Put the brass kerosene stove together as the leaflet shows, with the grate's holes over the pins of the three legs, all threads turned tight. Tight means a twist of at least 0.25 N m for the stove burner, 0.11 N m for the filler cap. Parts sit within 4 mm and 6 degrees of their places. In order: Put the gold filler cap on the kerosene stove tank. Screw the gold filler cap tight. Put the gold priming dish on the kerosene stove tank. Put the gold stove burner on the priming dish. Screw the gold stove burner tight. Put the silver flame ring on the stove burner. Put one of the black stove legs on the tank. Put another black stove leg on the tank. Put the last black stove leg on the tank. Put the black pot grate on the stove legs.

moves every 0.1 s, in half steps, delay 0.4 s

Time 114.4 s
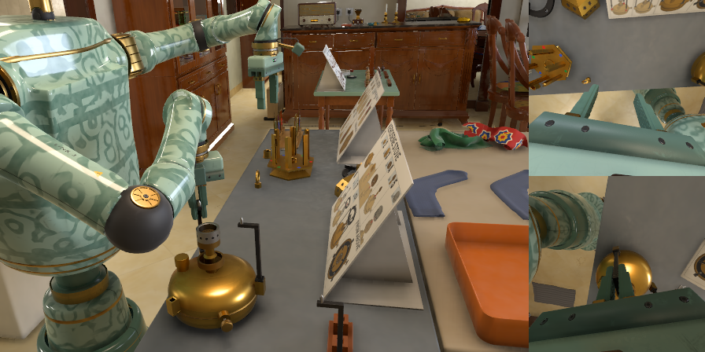C522 R464604451500600501596500529008e457567382 L502566535500600500453500412062e455524587

R498500499500500500518
hold
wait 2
R500498500
R500482500498500499500
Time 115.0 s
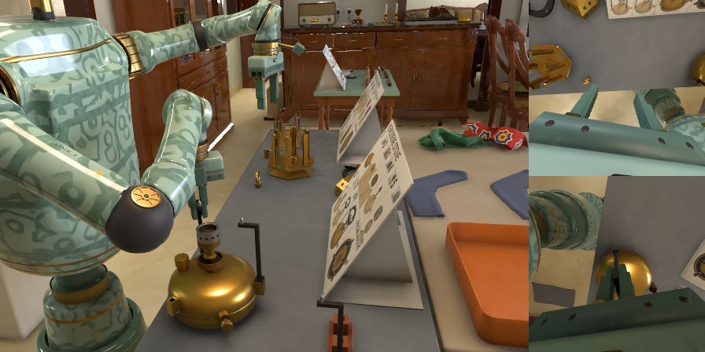C522 R464604451500600501596500529024e456567381 L503566535500600500453500412062e455524587

R499458502498500499506
R501430498
R505412491e531418495
R525428466499488502500e512442475
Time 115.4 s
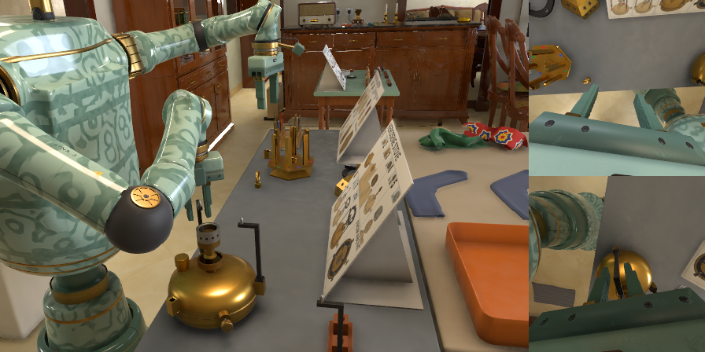C522 R464604451500600501596500529026e456567381 L503566535500600500453500412062e455524587

R553462433497472501500e489478447
R572486412497462501500e476496433
R575498407499460502500e472498433
R574500409500460500500e470502441
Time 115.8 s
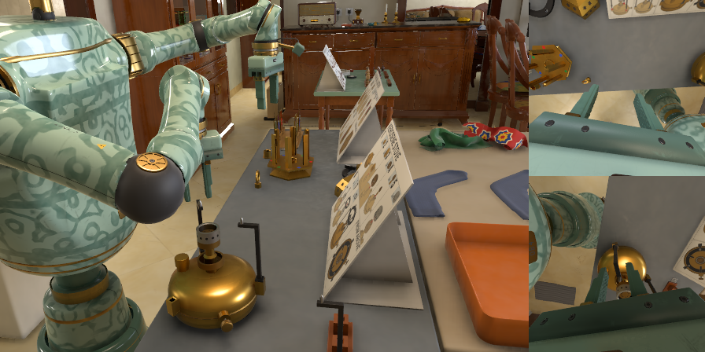C522 R465590451501600500596499529032e462554381 L503566535500600500453500412062e455524587

R575500407498460499500e472500449
R575502407498460499500e474506462
R575506407498460499500e477508468
R575512407498460499500e481518482
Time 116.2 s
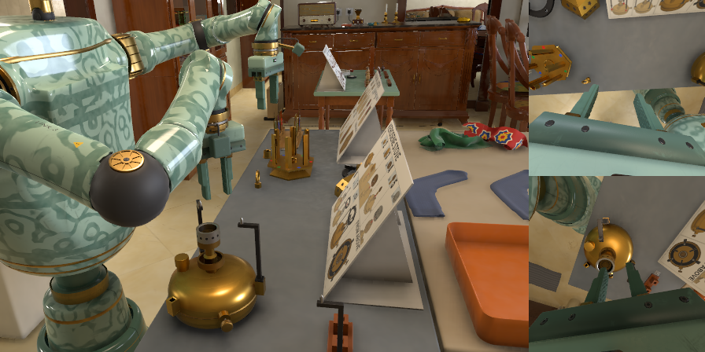C522 R478585434500600500586500552032e459551368 L503566535500600500453500412062e455524587

R574518409498460499500e487520490
R573524411498462499500e491520499
R574526409499462497500
R572526412499464497500
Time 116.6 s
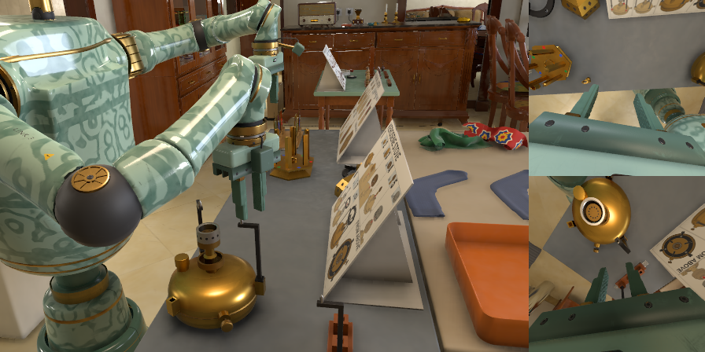C522 R494586414500600500566500575032e453552359 L503566535500600500453500412062e455524587

R566526418498466499500
R555524433498470499500
R540518451498478496500
R522510471498488496500
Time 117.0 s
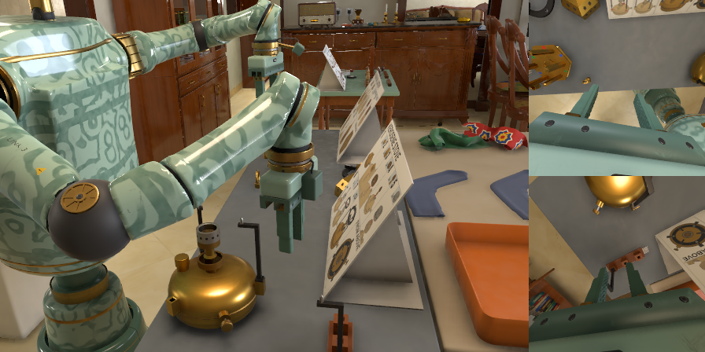C522 R510590395500600500542500591032e451556359 L503566535500600500453500412062e455524587

hold
hold
R500500500498500499500
R500500500
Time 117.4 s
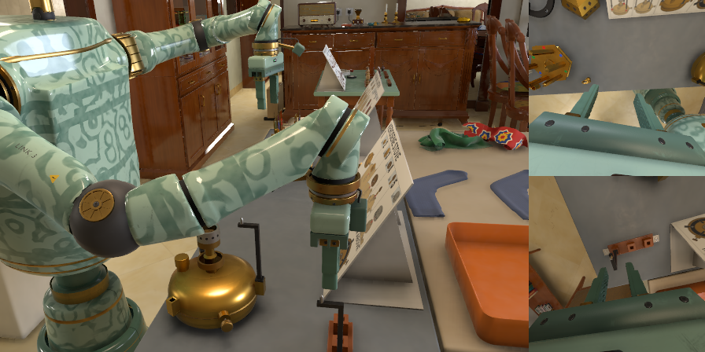C522 R522595380500600501521499598032e454558366 L503566535500600500453500412062e455524587

R500506500
R502522501500502500500
R502534501
R501532503500502500500
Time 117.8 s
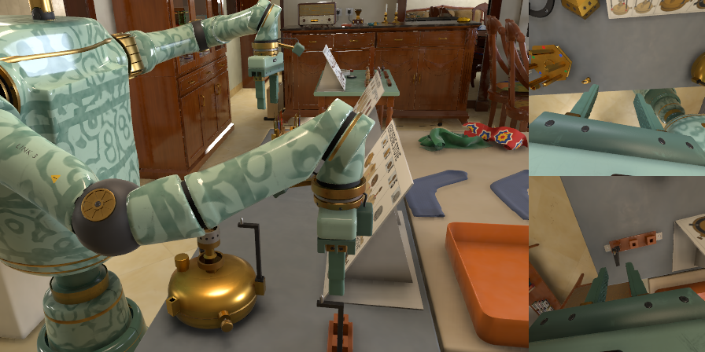C522 R523596379501600500519500598032e454558366 L503566535500600500453500412062e455524587

R499526502
R498524499
R498524499
R500528500500500500500
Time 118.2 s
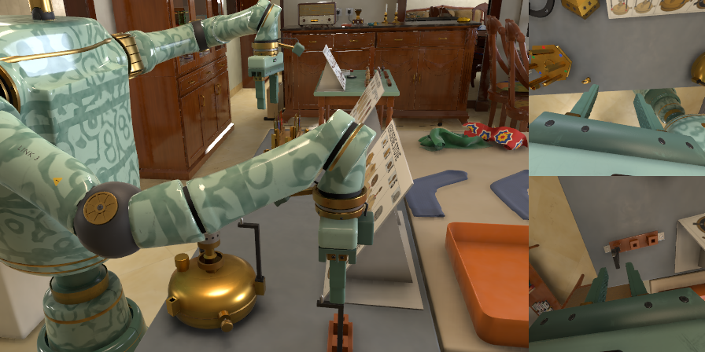C522 R524600379500600500520500598032e454560367 L503566535500600500453500412062e455524587

R500532500
R500530500
R500522500
R497510501
